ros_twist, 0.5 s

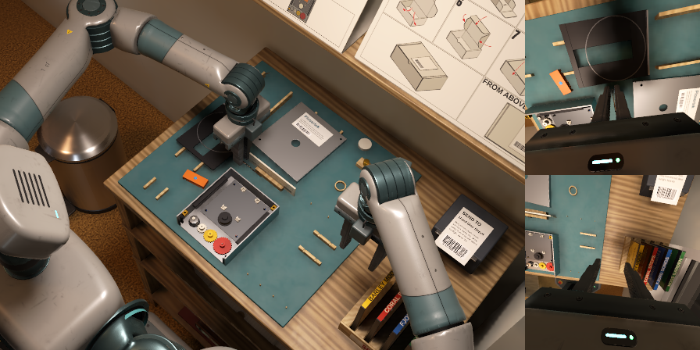R 499 -331 185, 0 0 -100, 1 -100 0, 56. L 578 44 25, -1 0 -100, 100 -3 -1, 11. Base. Camera -27 -510 1331, 40 32 -86, 67 -74 3

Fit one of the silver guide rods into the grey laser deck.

right_twist: {linear: {x: 0.000, y: 0.000, z: 0.000}, angular: {x: 0.00, y: 0.00, z: 0.00}}
right_gripper: {position: 0.056}
left_twist: {linear: {x: -0.001, y: 0.001, z: -0.007}, angular: {x: 0.00, y: 0.00, z: 0.00}}
left_gripper: {position: 0.000}
cmd_vel: {linear: {x: 0.000, y: 0.000}, angular: {z: 0.000}}
